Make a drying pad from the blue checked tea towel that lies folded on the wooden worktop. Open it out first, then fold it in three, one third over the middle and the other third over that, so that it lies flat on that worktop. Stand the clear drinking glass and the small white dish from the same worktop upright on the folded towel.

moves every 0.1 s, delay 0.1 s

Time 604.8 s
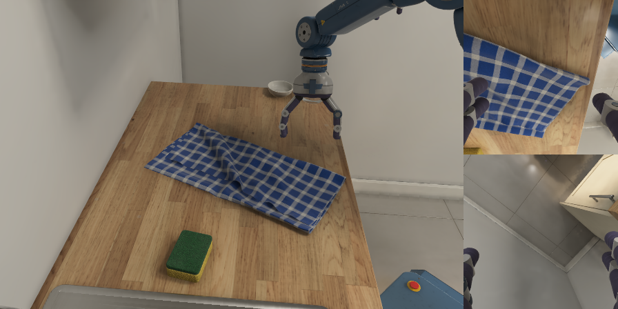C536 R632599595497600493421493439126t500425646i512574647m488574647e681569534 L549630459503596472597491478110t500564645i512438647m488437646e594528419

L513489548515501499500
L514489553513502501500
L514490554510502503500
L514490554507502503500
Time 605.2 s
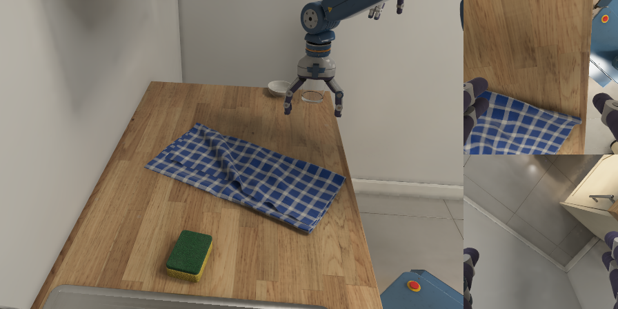C536 R632599594497600493421493439126t500425646i512574647m488574647e681569534 L554626480504600492597494475110t500564645i512438647m488437647e601527427

L515490553506502503500
L515490553505503501500
L515490553505503498500
L514490551508502495500
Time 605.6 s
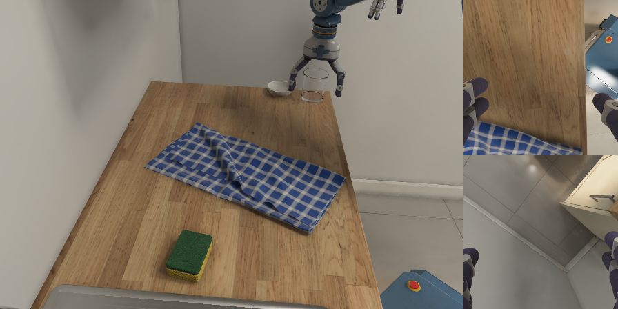C536 R632599594497600493421493439126t500425646i512574647m488574647e681569534 L559622503499600499596500471110t500564645i512438647m488437647e610530442

L514490551511502494500
L514490549514502495500
L514490548515503496500
L513491540512502498500
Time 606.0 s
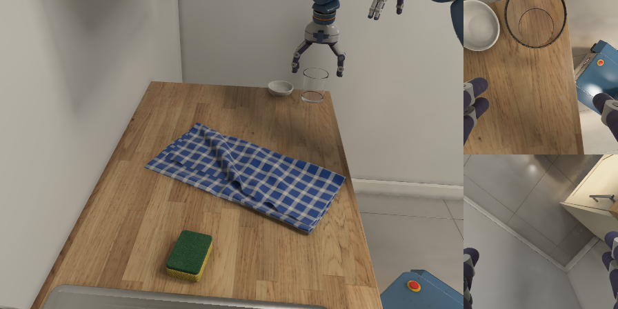C536 R632599595497600493421493439126t500425646i512574647m488574647e681569535 L564619525506599512595498468110t500564645i512438647m488437647e610538451

L511493531507501499500
L507496517504501500500
L504498505
hold
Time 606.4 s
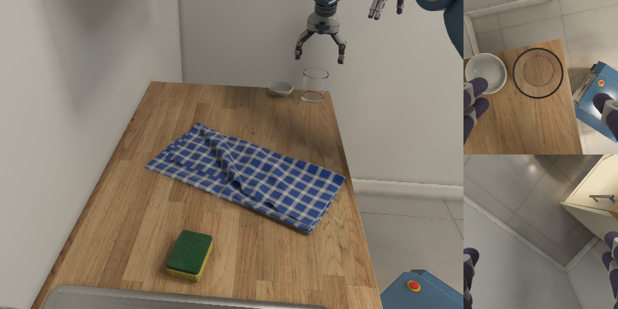C536 R632599595497600492421493439126t500425646i512574647m488574647e681569534 L567616540508597522594500466110t500564645i512438647m488437647e610543456

hold
L503513499t500498500
L504528503t500495501i500502500m500503501
L505539506t500497500i500503500m500504500
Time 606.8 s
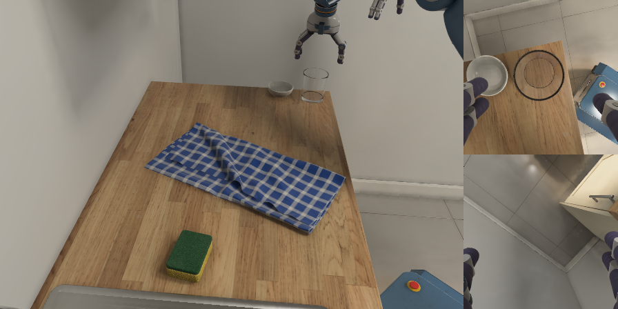C536 R632599594497600493421493439126t500425646i512574647m488574647e681569534 L567617540508597523594501466110t500564645i512438647m488437647e610544457

L505541506t500497501i500502501m500503501
L506537505t500494501i500504501m500504501
L506530503t500501500i500501500m500501500
L505518501t500498500i500503500m500503500
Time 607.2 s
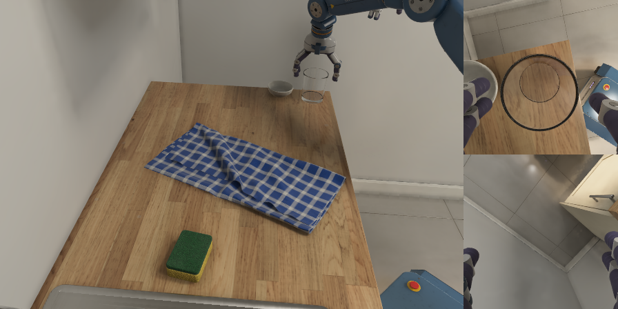C536 R632599595497600492421493439126t500425646i512574647m488574647e681569535 L568634543508597523594500466102t500559646i512440648m488440647e609551461

Lt500503499i500497499m500497499
Li500499499m500498499
hold
L504498497500500499500
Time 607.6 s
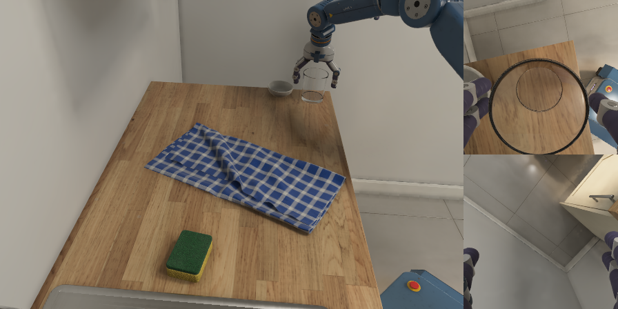C536 R632599595497600492421493439126t500425646i512574647m488574647e681569535 L568639544508597523594501466102t500560646i512440647m488440647e608554463

hold
Lt500487500i500512500m500512500
L503500496
Li500512500m500512500
